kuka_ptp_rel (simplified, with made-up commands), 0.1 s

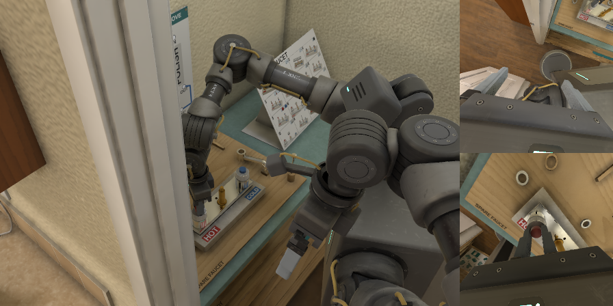R joints 103 17 -110 108 -70 7 146, 484 -121 133, 0 1 -100, 55 -83 -1, 21. L joints 14 143 67 131 -70 78 160, 196 244 553, 21 2 -98, -36 -93 -10, 110. Torso joints 754. Base. Camera 217 658 1129, 16 -70 -69, -98 -21 0

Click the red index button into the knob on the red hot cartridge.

R: PTP_REL {A1 -0.18, A2 -0.03, A3 -0.06, A4 -0.04, A5 0.06, A6 -0.19, A7 -0.02}
R: GRIP(11.0)
